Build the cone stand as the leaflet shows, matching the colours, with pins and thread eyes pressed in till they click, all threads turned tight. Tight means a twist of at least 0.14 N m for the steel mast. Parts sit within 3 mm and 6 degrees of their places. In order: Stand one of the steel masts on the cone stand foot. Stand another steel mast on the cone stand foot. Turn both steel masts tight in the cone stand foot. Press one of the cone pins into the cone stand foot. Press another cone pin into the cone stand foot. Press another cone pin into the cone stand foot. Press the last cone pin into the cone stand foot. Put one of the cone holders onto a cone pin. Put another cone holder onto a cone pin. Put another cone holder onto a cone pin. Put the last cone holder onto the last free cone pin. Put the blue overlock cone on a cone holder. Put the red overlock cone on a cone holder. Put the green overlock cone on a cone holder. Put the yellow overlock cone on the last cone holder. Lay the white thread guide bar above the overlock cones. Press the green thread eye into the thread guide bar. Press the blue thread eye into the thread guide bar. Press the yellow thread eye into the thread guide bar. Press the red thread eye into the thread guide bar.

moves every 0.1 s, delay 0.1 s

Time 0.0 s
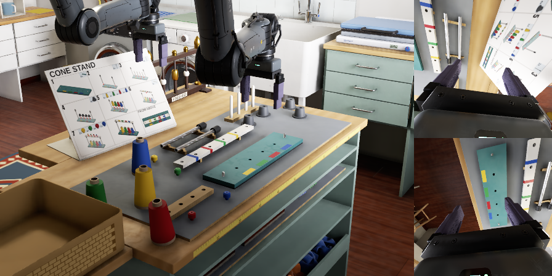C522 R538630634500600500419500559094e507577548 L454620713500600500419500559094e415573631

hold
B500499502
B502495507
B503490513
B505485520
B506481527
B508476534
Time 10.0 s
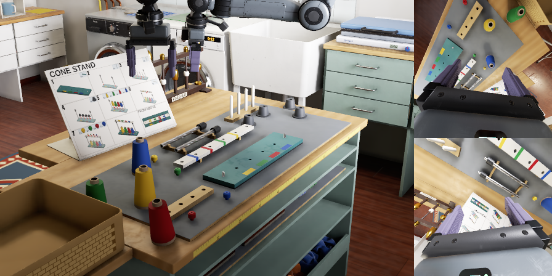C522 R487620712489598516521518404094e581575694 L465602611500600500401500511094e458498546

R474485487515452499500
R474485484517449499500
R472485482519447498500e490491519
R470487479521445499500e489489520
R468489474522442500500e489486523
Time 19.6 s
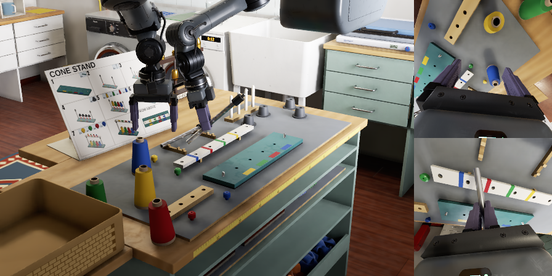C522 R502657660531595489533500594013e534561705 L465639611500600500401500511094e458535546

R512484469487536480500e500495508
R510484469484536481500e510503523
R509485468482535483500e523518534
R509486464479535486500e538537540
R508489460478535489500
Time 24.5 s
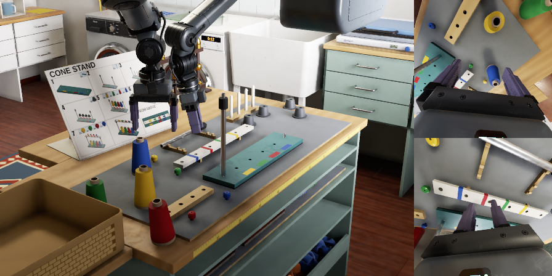C522 R490663672511599499499501600036e532549709 L465639611500600500401500511094e458535546

R479507526495467522500e521500544
R480506524492467521500e528507547
R481506523489467520500e533513545
R481505522487468519500e531515536
R484505520487472516500e523512523
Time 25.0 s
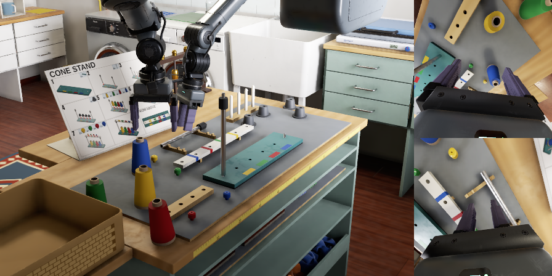C522 R479667685476595481440501580036e546553731 L465639611500600500401500511094e458535546

R489503515489477511500e513510511
R493502509492485507500e506507504
R497501503496494503500e502504501
hold
hold
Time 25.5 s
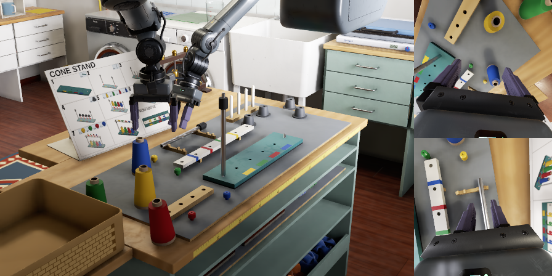C522 R475668691471587460419500559036e550556734 L465639611500600500401500511094e458535546

hold
hold
R500507501e502508498
R500514501e503517496
R501520501
R501523501
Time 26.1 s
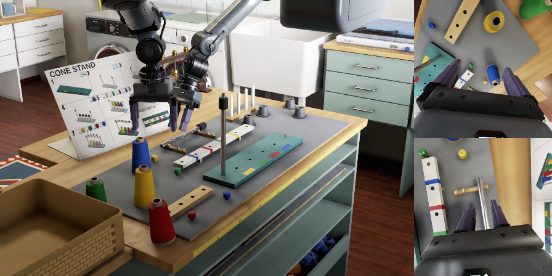C522 R475672691471587460419500559036e551562732 L465639611500600500401500511094e458535546

R500521500
R500515500
R500508500500500500500
hold
hold
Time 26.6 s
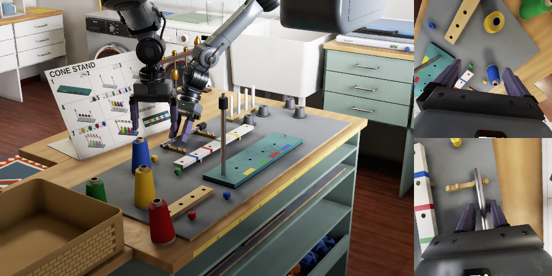C522 R475680691471587460419500559036e550567728 L465639611500600500401500511094e458535546

R500499501500500500464
hold
R500500500
hold
hold
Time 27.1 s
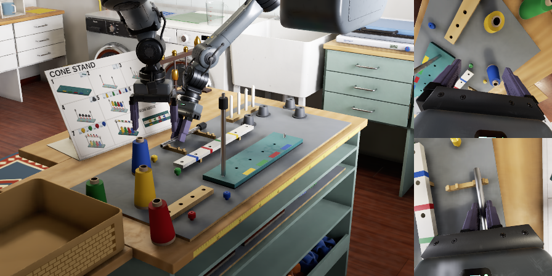C522 R475680691471587460419500559013e550567728 L465639611500600500401500511094e458535546

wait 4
R500500500
hold
R500500501
hold
hold
R501487501500503500500
R505474501501508499500
R514471504504521496500
R523475505505534494500
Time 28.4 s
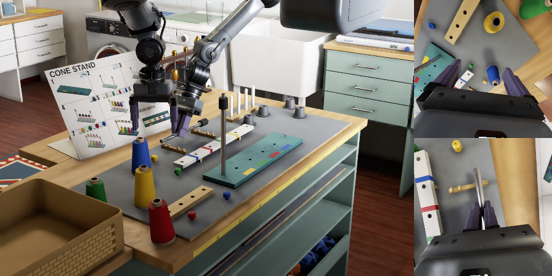C522 R477673692468588464426500567013e554560736 L465639611500600500401500511094e458535546

R529483505505540493500
R530491506504541492500
R530494505502542491500
R531495505501542490500
R532496505500542490500e499509495
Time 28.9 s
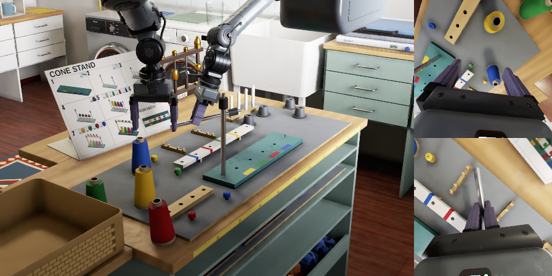C522 R493665695467594497493501600013e563562743 L465639611500600500401500511094e458535546

R532496504499542490500
R532495502497542490500
R533495501495542491500
R535495501493542490500
R538495500490541490500e511498508
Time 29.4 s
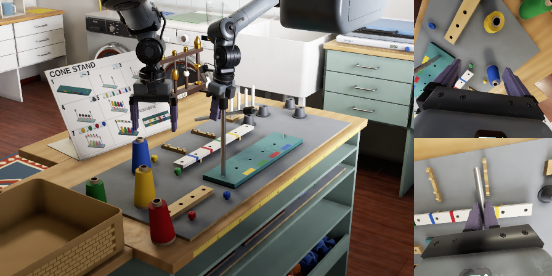C522 R513662697490599509573501568013e565567742 L465639611500600500401500511094e458535546

R542494498484538489500e524493518
R545492497478535489500e543498524
R548491495472532490500e564501528
R549489493468528492500e581504524
R549487493464525496500
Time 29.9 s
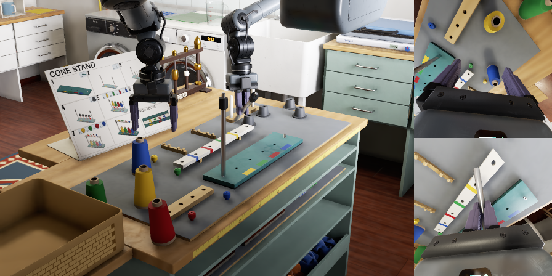C522 R534658695503596474599501515013e593566754 L465639611500600500401500511094e458535546

R548486493462524500500
R546486494463523503500
R542488496465522506500
R532497499473517507500
R521506501482512506500
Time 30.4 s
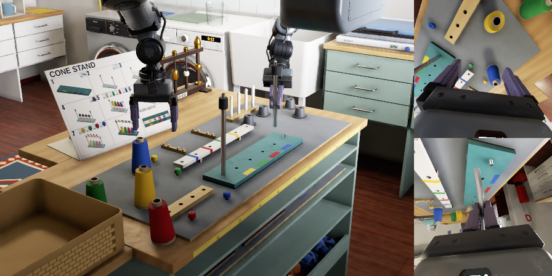C522 R559651692478561424596499472013e635561754 L465639611501600500401501511094e458535546

R510506500491506504500
hold
hold
hold
hold
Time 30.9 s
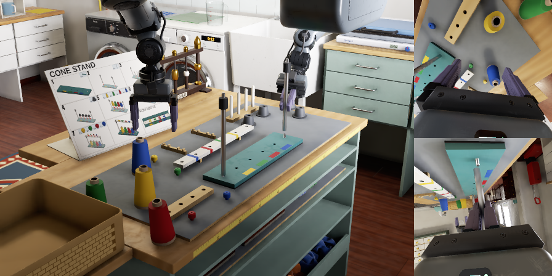C522 R563653692469550419594500465013e638561752 L465639611500600500401500511094e458535546

R501502497499500500500
R502505496
R501505497
R500504499
R500505500
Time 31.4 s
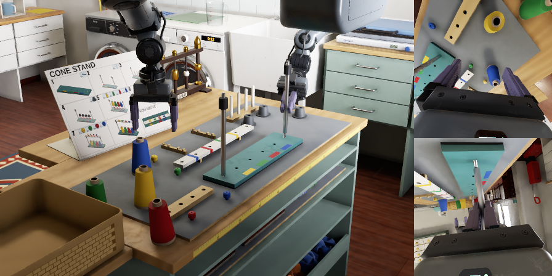C522 R563655691469549419594500465013e637563752 L465639611500600500401500511094e458535546

R500506500
R500506500
R500506499
hold
hold
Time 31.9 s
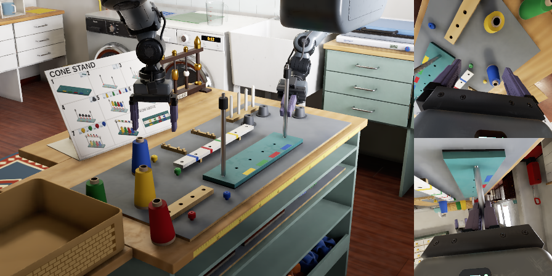C522 R563658691469550419594500465013e636564752 L465639611500600500401500511094e458535546

hold
R500501499500500500531
hold
hold
hold
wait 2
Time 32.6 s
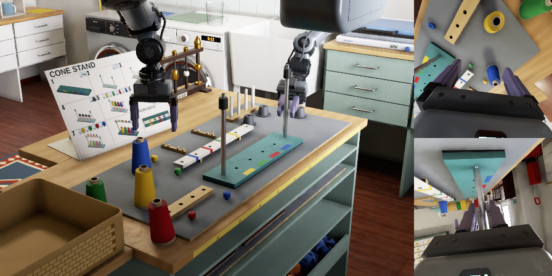C522 R563658691469550419594500465044e636564752 L465639611500600500401500511094e458535546

hold
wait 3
R500498501 L500498500
R500493501e499491501 L500493500e500493500
R500485500e499484501 L500485500e500484500
R499479500e500479501 L500478501e500479500
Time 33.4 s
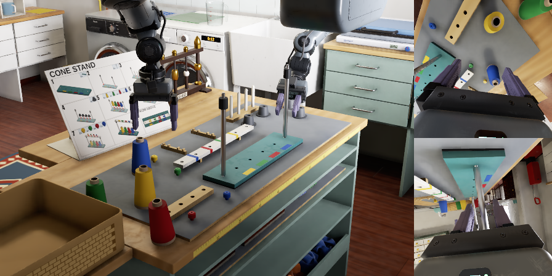C522 R564655691469550419594500465044e636561752 L465636611500600500401500511094e458532546

R500476500e502478501 L500476500e500479499
R500479500e501480500 L500480500e500481499
R500481500e500481500 L500481500e500481500
R500481500e500481500 L500481500e500481500
R500481500e500481500 L501481500e500482500
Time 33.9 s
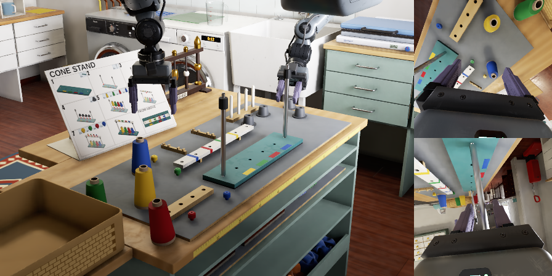C522 R563643691469550419594500465044e636549752 L464624611500600500401500511094e458521546

R501482500e500481500 L501482500e500482500
R500481500e500481500 L500481500e500481500
R500481500e500481500 L499481500e500481500
R500485500e499484499 L500485500e500482501
R500492500e497489499 L500492499e499487502
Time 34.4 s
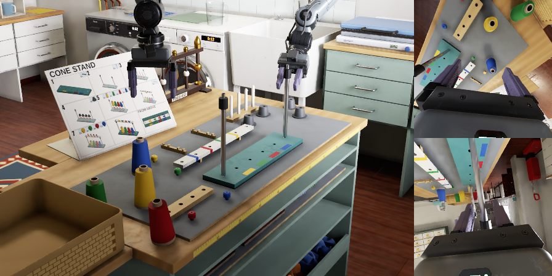C522 R563633691469550419594500465044e636539752 L464614611500600500401500511094e458510546

hold
L500500500
hold
hold
L502499500
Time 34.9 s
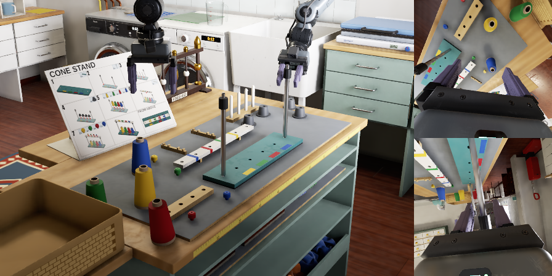C522 R563632691469550419594500465044e635538752 L465613611500600500401500511094e458509546

R500499500504500498500 L513500498
R500500500509500496500 L527502496
R501500501516500494500 L540503495
R501500502521499492500 L549504496500500501460
R501500502526495491500 L553504501500500500460
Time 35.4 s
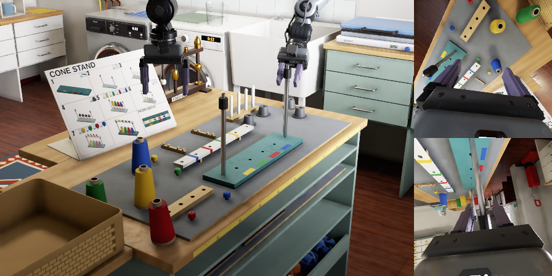C522 R564632691475569432594499465044e637535753 L481614609500600500401500511094e457512548

R501500502530489491500 L552504508500500500460e488511537
R501499502533481493500 L549505518e486514557
R501499503533473495500 L545508525500500500460e489518567
R500499504530466499500 L537520524500500499467e498524561
R500499503526461502500e439513498 L528532519
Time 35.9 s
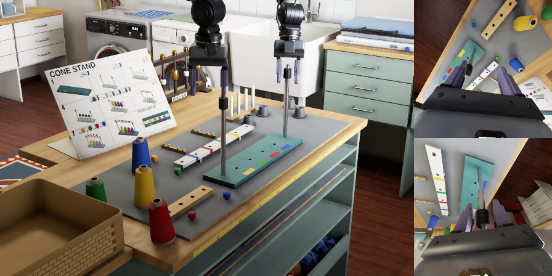C522 R564632692499596473600501498044e616541755 L505618617499600500401499511055e453522577

R500499502519460504500e446500499 L516534511
R500500498493512499500e518498501 L502502500500501500500
hold
hold
R497500498
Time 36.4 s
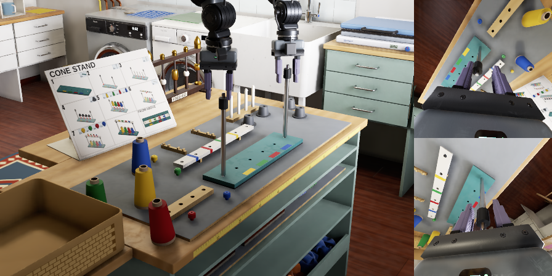C522 R565631693501598482599501510044e614542755 L508620619500600500401500512044e453522579

hold
hold
R500500500501494500500 L503499502
R500500500502488500500 L507500504
R500500501503486501500 L507508504
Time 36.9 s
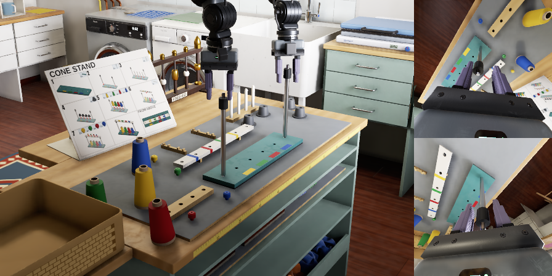C522 R564631692502598483599501517044e612542755 L509620619500600500401500512044e453523581

R500500501504485501500 L504516502
R500500500504485501500 L502520500
R500500500503485501500 L500520500
R501500500503485501500e487497501 L500516500
R501500500503485501500e484494502 L500512500
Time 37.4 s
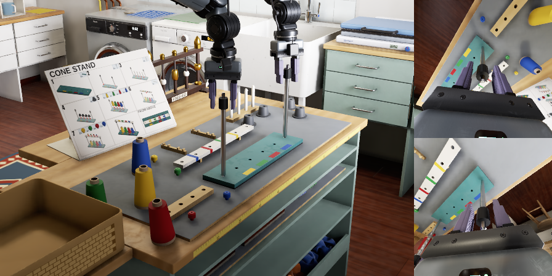C522 R565631693504599491588501547044e606543755 L511630620500600500401500512044e455530582

R499500500503486502500 L499506500
R500500501503486502500e488495500
R500500500503485502500e485491502
R499500501503485502500
R500500500502486502500
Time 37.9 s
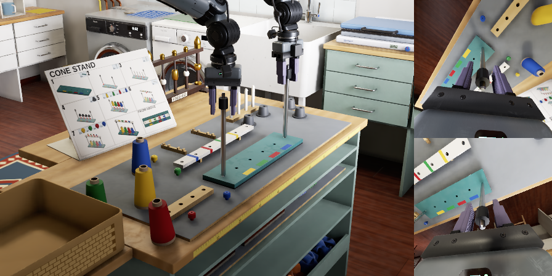C522 R564631693502600497574500568044e599540755 L510631620500600500401500512044e455531581

R500500500502487502500
R500500500502491502500
R500500500
hold
hold
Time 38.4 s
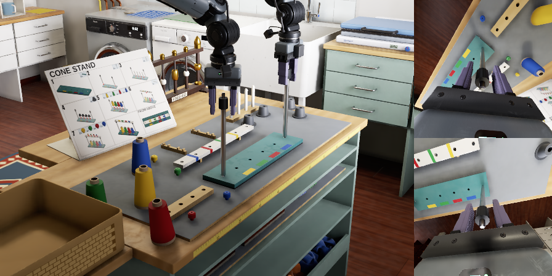C522 R564631693500600500562500579044e598540755 L510631620500600500401500512044e455531581

R499500500 L501500501
R499500500499501500476 L501500501500500500475
hold
R500500500500500500500
hold
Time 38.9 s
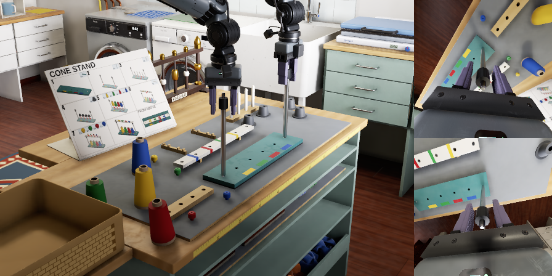C522 R564631693500600499562501578031e599540755 L511631620500600500401500512044e455531582

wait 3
R501500501500500500494
L500500500500500500494
hold
hold
R501500501500514499500 L500500500500523500500
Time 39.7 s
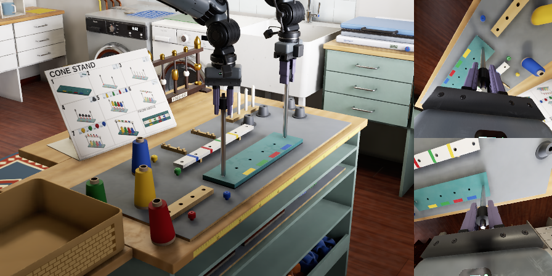C522 R564631693500600499565501576024e598540755 L511631620500600500401500517024e455531582

R501500501500528499500 L500500500500546500500e498492507
R501500500500533500500 L500500500500553500500
R500500500500533500500 L500500500500553500500
R500500501500533499500e500501500 L500500500500554500500e500501500
R500500500500533500500e496496501 L500500500500554500500
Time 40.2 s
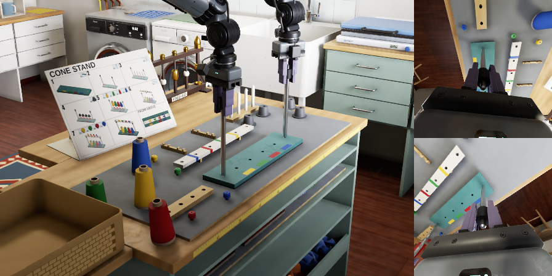C522 R564631693500600499595500530024e599541755 L511631620500600500453500588024e455528584

R500500500500533500500e494493502 L500500500500554500500
R500500500500533500500 L500500500500554500500e501502499
R500500500500533500500 L500500500500554500500
R500500500500533500500 L500500500500554500500
R500500500500533500500 L500500501500554500500e501502499
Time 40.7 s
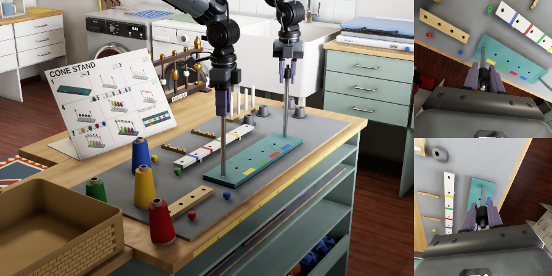C522 R564632693500600500595500468024e599541755 L511631620500600500551500586024e454527585

R500500500500533500500 L500500500500554500500
R500500500500533499500e499500501 L500500500501555500500
R500501501499532499500e494494502 L500500500500554500500e500502498
R500501500500532500500 L500500501500554500500
R500501500500533500500 L500500500501554500500
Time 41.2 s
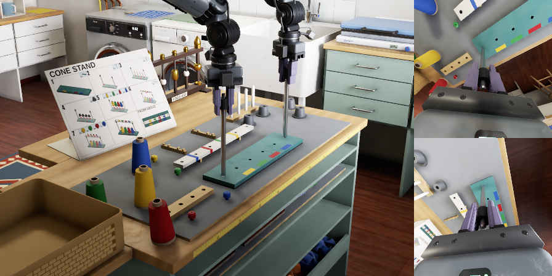C522 R564632693500600500558500419024e598540755 L511631620500600500600500500024e455528584

R499501501500534500500e502501500 L500500500501554500500e501502497
R500501501500533500500 L500500500500554500500
R499501501500533500500 L500500500500554500500
R499501501500533500500 L500500501500554500500e500501499
R499501501500533500500 L500500501500554500500e500504495
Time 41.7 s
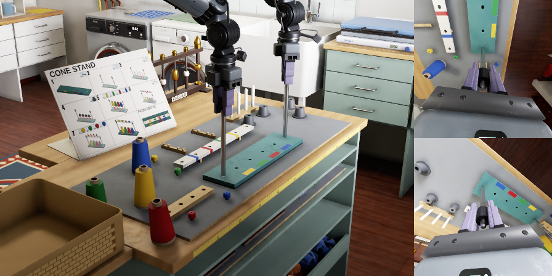C522 R564632693500600500493500400024e599542754 L511632620500600500543500410024e455528585

R499501501500533500500 L500500500501555500500
R499501501500533500500 L500500500500555500500
R499501501500531500500 L500500500500550500500
R500501501499519500500 L500500500500531500500
R500501501499506500510 L500500500500511500510
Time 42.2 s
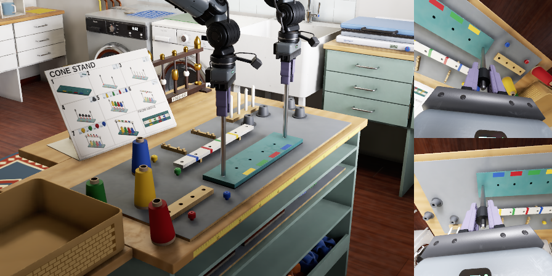C522 R564632693500600500447500415024e601543754 L511632620500600500465500406024e454526587

R499501501500501500500
hold
hold
hold
hold
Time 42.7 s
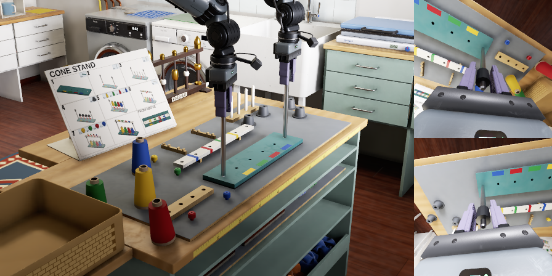C522 R564632693500600500447500416034e601543754 L511632620500600500465500406034e454526587

R501500500
hold
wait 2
R500500500500475500500e495495502 L500500501500478500500
R500500500500451500500 L500500501500456500500
R499499500500443500500 L500501500500448500500
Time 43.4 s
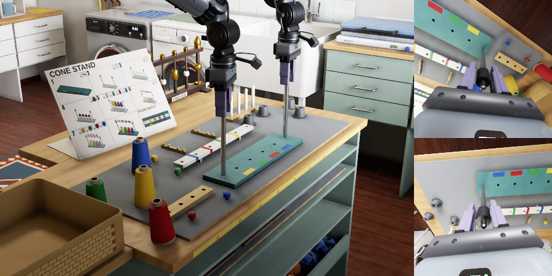C522 R564632693500600500470500405034e600542754 L511632620500600500488500401034e454527585

R500500499500443500500 L500501499500447500500e502507493
R500500500500442500500 L500500500500447500500
R500500501500442500500e495493502 L500500500500447500500
R500500500500442500500 L500500500500447500500
R500500500500442500500 L500500500500447500500
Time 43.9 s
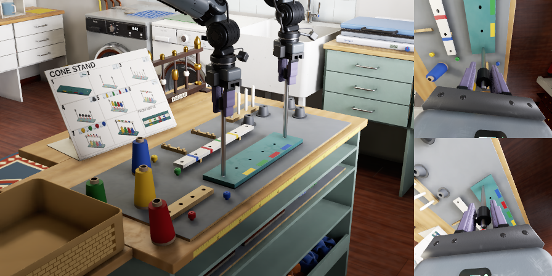C522 R564632693500600500571500430034e597539755 L511632620500600500577500437034e455532581

R500500500500442500500e495495502 L500500500500447500500
R500500500500443501500 L500500500500448500500
R500500500500443501500e494493502 L500500500500448500500e502505496
R501500500500442500500 L500500500500447500500
R499500500500442500500 L500500500500447500500
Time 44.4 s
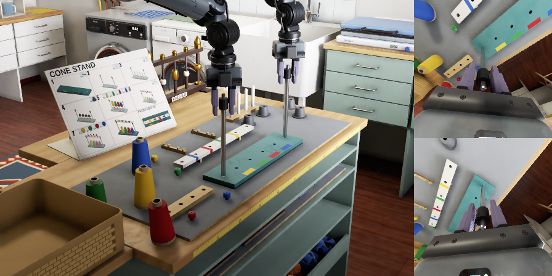C522 R564632693500600500591500542034e594536756 L511632620500600500591500541034e457535577

R500500500500443500500 L500500500500447500500
R500500500500442500500e493493501 L500500500500447500500
R500500500500442500500 L500500500500447500500
R500500500500442500500 L500500500500447500500e502504497
R501500500500442500500 L500501500500447500500
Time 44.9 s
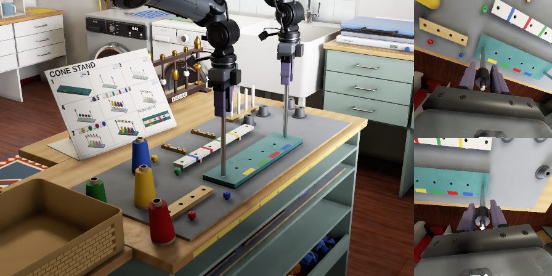C522 R564632693500600500515500599034e590533756 L511632620500600500524500597034e458539574

R499499500499443501500e493490501 L500500501500448500500
R500500500499443500500 L500500500500448500500e499498503
R500500501500443500500 L500500500500447500500e497495504
R500500500500443501500 L500500500500447499500
R500500499500442500500 L501500499500447499500
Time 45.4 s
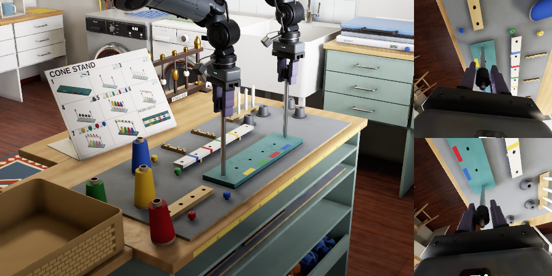C522 R564632693500600500419500558034e586528757 L510632620500600500431499572034e458540573

R500500500500442500500e500500500 L500500500500447500500e499497503
R499500500500443500500 L499500501500448500500e497494507
R501500501500446500486 L500500501500451500486
R500500500500466500500 L500500499499470500500
L500500500500489500500
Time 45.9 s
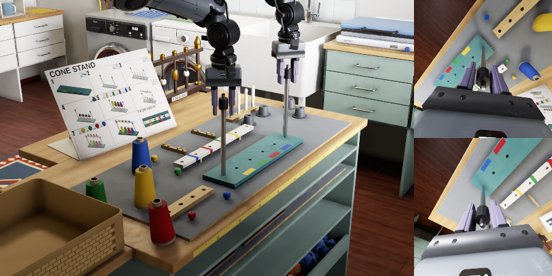C522 R564632693500600500409500458034e584527756 L511632620500600500401500484034e458540574

L500500500
hold
hold
R501500500500500500500 L500500499500501500494
R501500500500500500494
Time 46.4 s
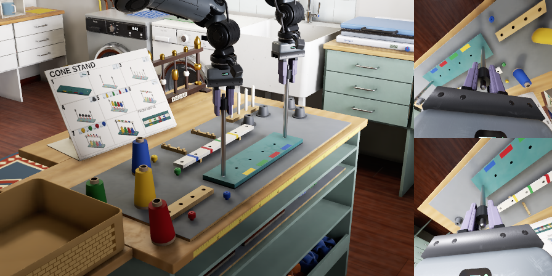C522 R564632693500600500410500457024e584527756 L511632620500600500401500483024e458540573

hold
hold
R500500500500524500500 L500500499500522500500
R500500500500549500500 L500500499500545500500
R500500500500557500500 L500500499500553500500e497492506
R500500500500557500500 L500500499500553500500
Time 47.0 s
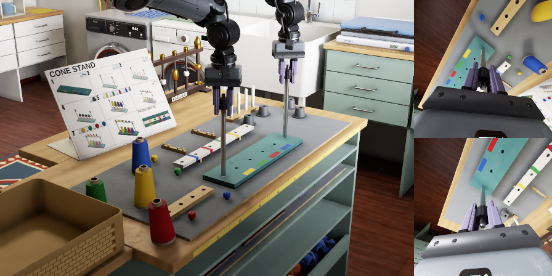C522 R564632693500600500401500513024e587529756 L511632620500600500406500535024e458538575

R500500500500558500500 L500500499500553500500
R500500500500558500500 L499500499500554500500
R499500500500557500500 L499500500500553500500e498492508
R499500500500558500500 L499500500500553501500
R499500500500558500500e507506500 L499500500500554501500
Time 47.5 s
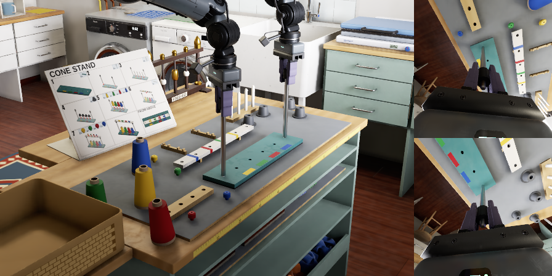C522 R564632693500600500467500594024e592534756 L511632620501600500480500598024e456535578

R499500500500558500500 L499500500500553501500
R499500501500558500500 L499500500500553501500e497492508
R499500501500558500500 L499500500500553500500
R499500501500557500500e505504500 L499500501500553500500
R499500501500558500500 L499500501500553500500
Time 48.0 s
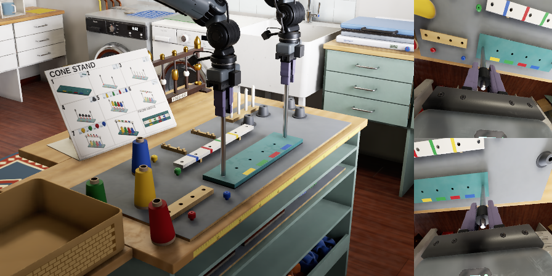C522 R564632693500600500577500564024e595537755 L511632620500600500579500561024e455531581

R499500502500558500500 L499500501501553500500e499491509
R499500502500558500500 L499500501501553500500
R500500502500557500500 L500500502500552500500e499498503
R500500502500557500500 L500500502501552500500e501502498
R500500502500558500500 L500500501501553500500
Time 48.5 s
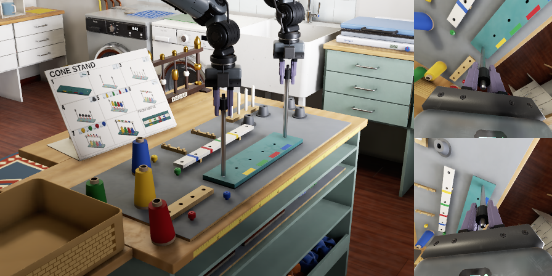C522 R564632693500600500596500472024e598541755 L511632620500600500597500476024e455528584

R500500502500558500500e506502500 L500500501501553500500e500500500
R501500502500558500500 L500500502500553500500e501504497
R501500502500558500500e499495502 L501500501500553500500
R501500502500557500500 L501500501501553500500e500499500
R501500501499557500500 L501500501500553500500e500502499
